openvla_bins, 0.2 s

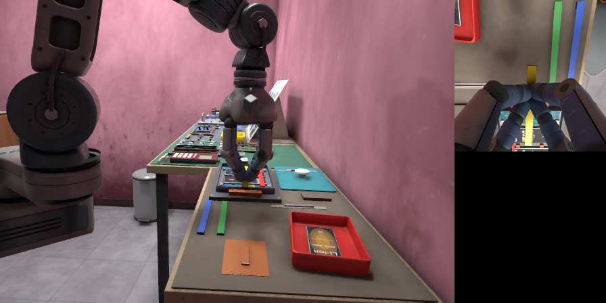R 37 39 599, -3 98 21, -67 -17 72, 2, tips 0 -10 158, 13 0 158, 0 11 158, -11 0 158. Base. Camera 240, 3 -98 -21

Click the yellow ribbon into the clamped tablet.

134 120 166 128 128 128 0 128 128 128 128 128 128 128 128 128 128 128 128 128 128 128
